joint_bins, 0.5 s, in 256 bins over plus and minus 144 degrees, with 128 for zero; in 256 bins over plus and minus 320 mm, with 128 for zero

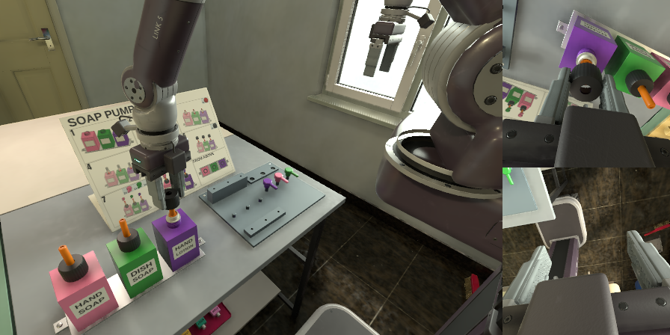R joints 17 4 17 119 0 40 -16, 349 -275 362, 0 0 -100, 0 -100 0, 94. L joints 27 36 35 80 -1 28 167, 431 375 176, 0 1 -100, -22 97 1, 38. Torso joints 860. Base. Camera 35 536 519, 59 -59 -55, -68 -73 5

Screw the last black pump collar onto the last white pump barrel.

128 128 128 128 128 128 128 255 128 132 129 125 128 125 128 93 128 128 128 128
